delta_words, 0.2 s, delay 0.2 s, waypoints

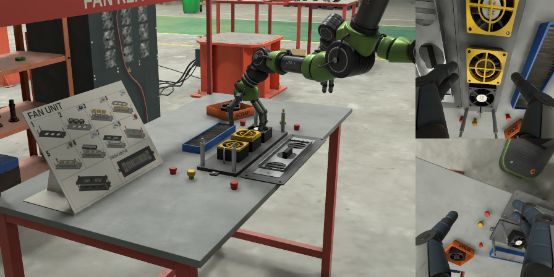R 436 470 1986, 0 100 0, -5 0 -100, 97, tips 0 -58 146, 12 56 147, -12 57 147. L 124 550 1761, 0 100 0, -88 0 47, 95, tips 0 57 145, 12 -55 147, -12 -55 147. Base. Camera 647, 0 32 95, 100 1 0

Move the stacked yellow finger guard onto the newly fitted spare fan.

R left 1 away 1 open 1t500500500i500500500m500500500 L down 19 away 1 cw 1 open 1t500500500i500499500m500499500 B500500500
